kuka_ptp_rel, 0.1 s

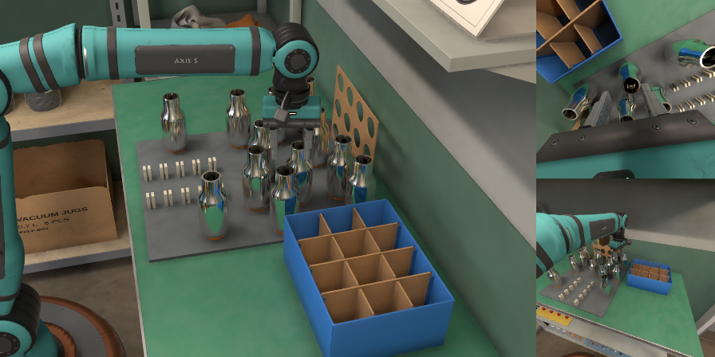R joints 4 4 90 0 86 -79, 701 -49 213, 1 0 -100, -96 27 -1, 54. Base. Camera 389 -1082 937, 20 78 -59, 97 -25 0

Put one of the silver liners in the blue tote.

PTP_REL {A1 -0.20, A2 -0.20, A3 0.26, A4 -0.02, A5 -0.30, A6 -2.50}
